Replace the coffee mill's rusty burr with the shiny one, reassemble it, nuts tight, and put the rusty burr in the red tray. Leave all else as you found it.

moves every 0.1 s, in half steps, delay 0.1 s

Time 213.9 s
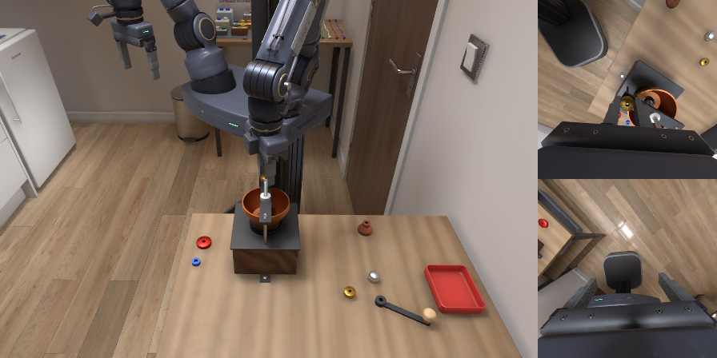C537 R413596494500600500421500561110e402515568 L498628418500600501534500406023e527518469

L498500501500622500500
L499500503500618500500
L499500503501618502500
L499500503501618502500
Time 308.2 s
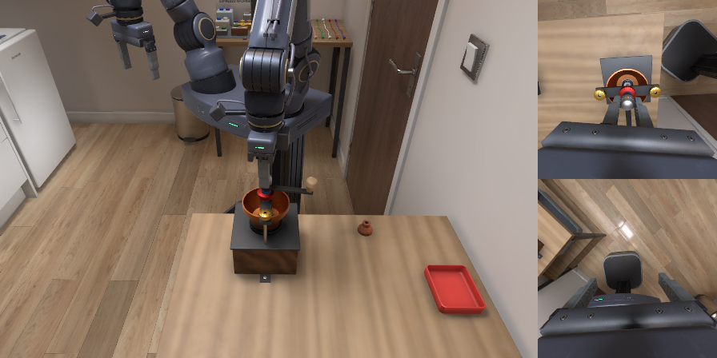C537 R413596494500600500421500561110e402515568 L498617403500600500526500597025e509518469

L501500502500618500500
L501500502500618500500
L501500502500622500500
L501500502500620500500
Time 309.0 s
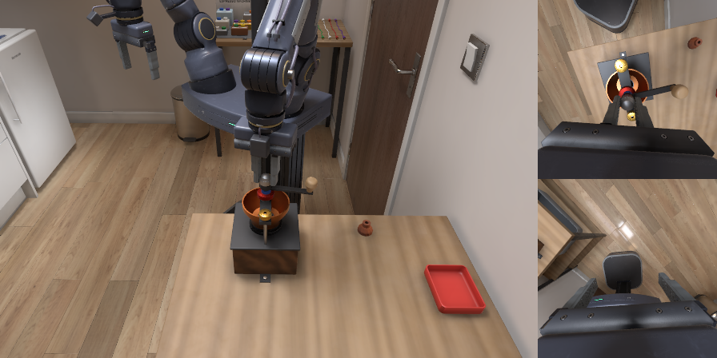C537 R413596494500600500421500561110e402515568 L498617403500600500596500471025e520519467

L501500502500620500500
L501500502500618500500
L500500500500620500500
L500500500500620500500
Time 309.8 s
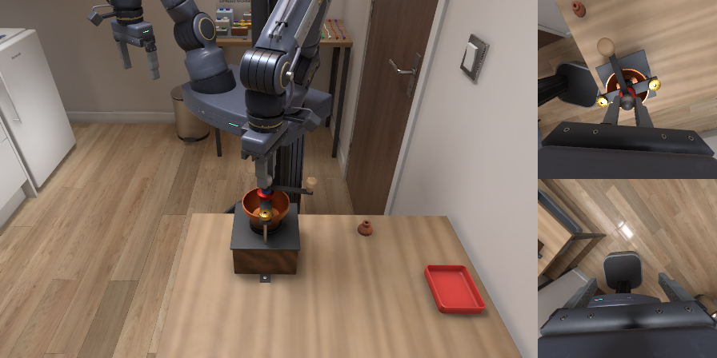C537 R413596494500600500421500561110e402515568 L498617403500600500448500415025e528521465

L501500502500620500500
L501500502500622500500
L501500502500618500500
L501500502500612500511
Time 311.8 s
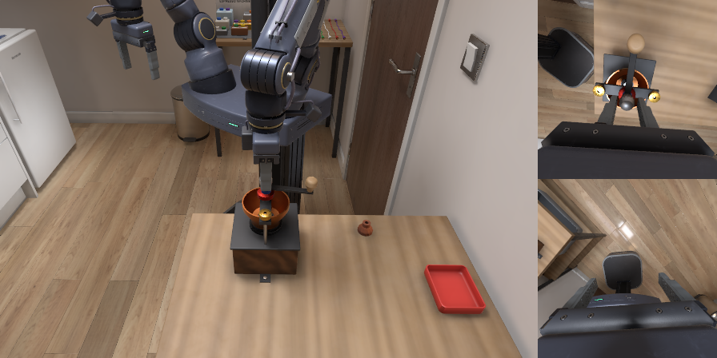C537 R413596494500600500421500561110e402515568 L498618403500600500513500401036e525520465

L499498503500376500500
L501500502500378500500
L501500502500378500500
L501498502502380499500e471496505
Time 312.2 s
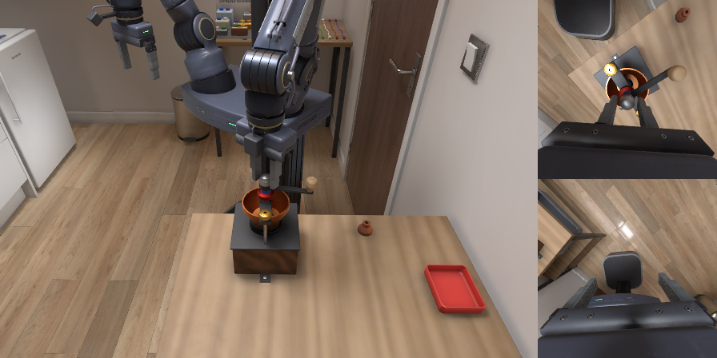C537 R413596494500600500421500561110e402515568 L498618403500600500585500447036e522519466

L499498503500378500500
L499498503500378500500
L500498504500378500500
L501498502500380500500
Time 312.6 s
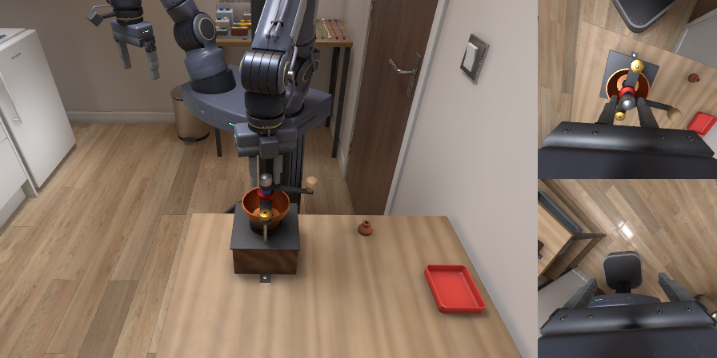C537 R413596494500600500421500561110e402515568 L498618403500600500595500531036e516518467

L501498502500378500500
L501498502500378500500
L499498503500380500500
L499500503500378500500
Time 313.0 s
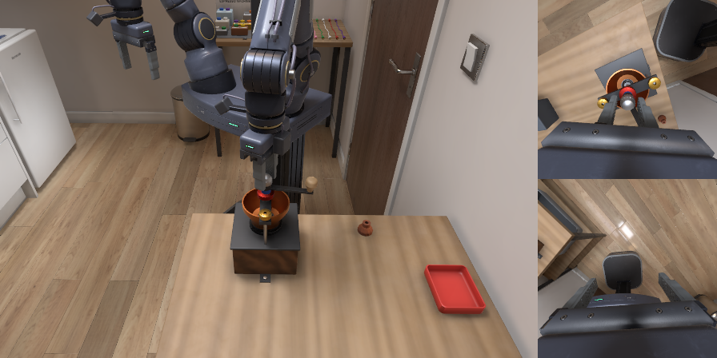C537 R413596494500600500421500561110e402515568 L498618403500600500539500592036e511518468

L501498502499378498500
L501498502499380498500
L501498502500376500500
L502500503500380500500
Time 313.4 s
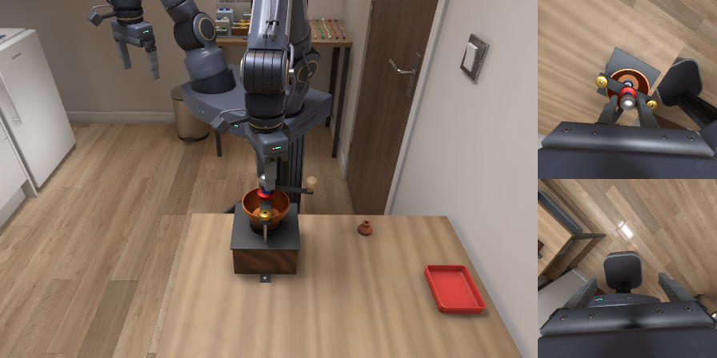C537 R413596494500600500421500561110e402515568 L498618403500600500463500593036e503518470

L501498502500378500500
L499498503500386500481e431518508
L499498503500428500500
L499498503499472498500
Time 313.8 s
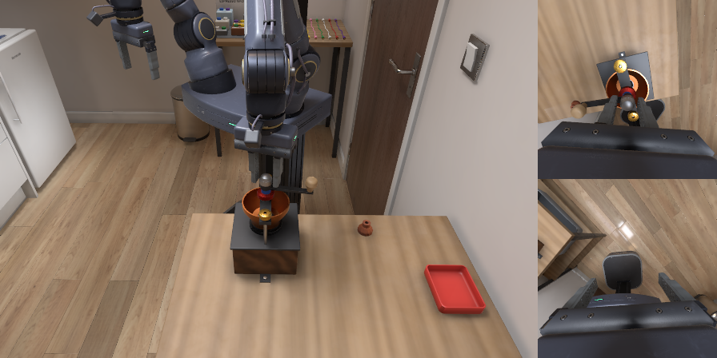C537 R413596494500600500421500561110e402515568 L498618403500600500403500523036e493520471

hold
hold
hold
hold
hold
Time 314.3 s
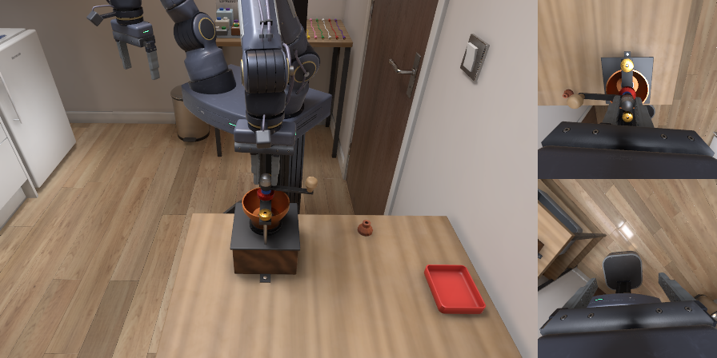C537 R413596494500600500421500561110e402515568 L498618403500600500401500511025e490521471

L501500502500548500500e495502498
L501500502500596500500
L501500502500620500500
L501500502501622502500
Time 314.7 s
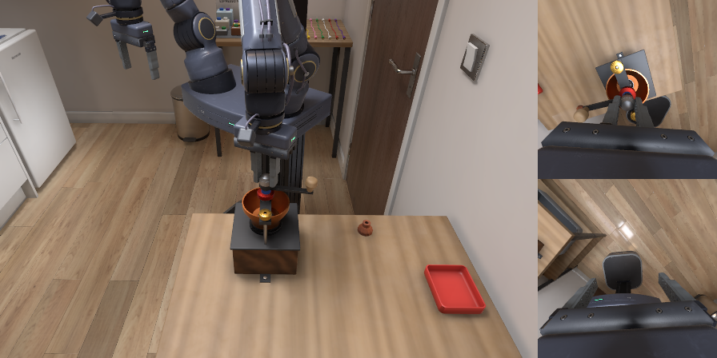C537 R413596494500600500421500561110e402515568 L498618403501600500414500551025e491521471

L501500502501622502500
L501500502501620502500
L501500502500620500500
L501500502500622500500
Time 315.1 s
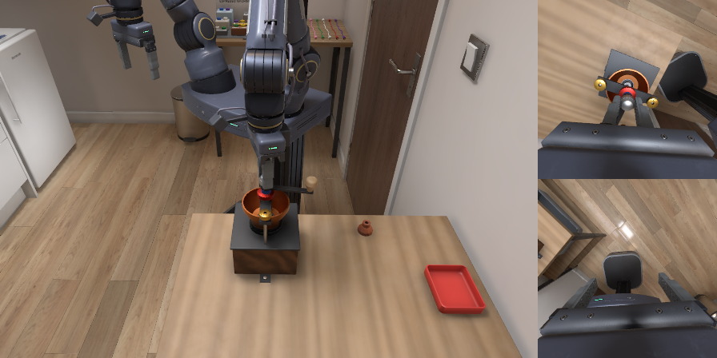C537 R413596494500600500421500561110e402515568 L497618403500600500474500597025e501518470

L501500502501622502500
L501500502501622502500
L501500502500620500500
L501500502500622500500
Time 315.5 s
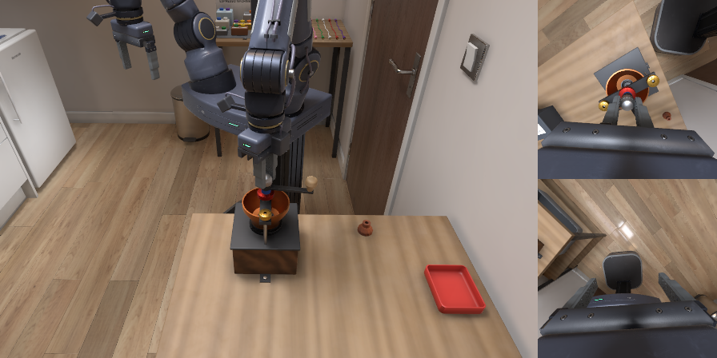C537 R413596494500600500421500561110e402515568 L498618403500600500566500575025e509518469

L500500500500622500500
L500500500500622500500
L500500500500622500500
L500500500500620500500
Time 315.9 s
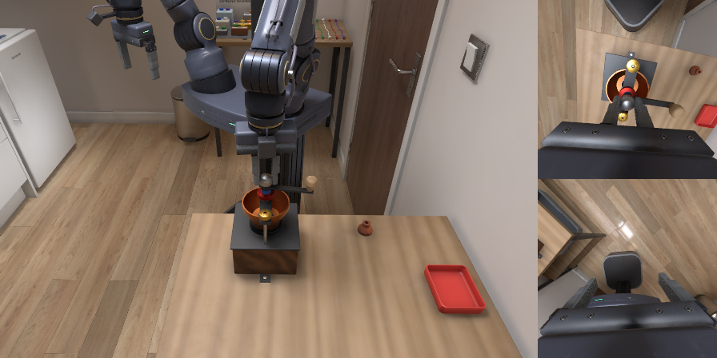C537 R413596494500600500421500561110e402515568 L498618403500600500600500498025e516518468

L500500500500622500500
L500500500500622500500
L500500500500622500500
L500500500500624500500
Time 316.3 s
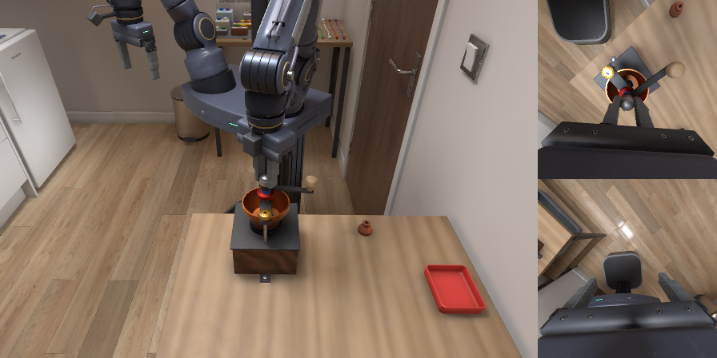C537 R413596494500600500421500561110e402515568 L498618403500600500563500422025e520519466

L500500500500622500500
L500500500500620500500
L498500501500620500500
L498500501500624500500
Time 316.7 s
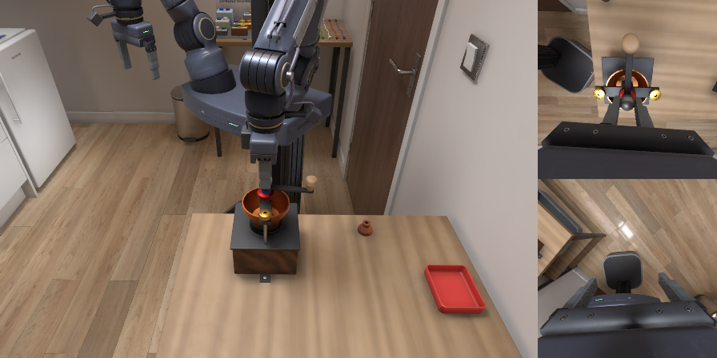C537 R413596494500600500421500561110e402515568 L498618403500600500481500402025e525520465

L499500503501622502500
L499500503500622500500
L499500503500622500500
L499500503500622500500
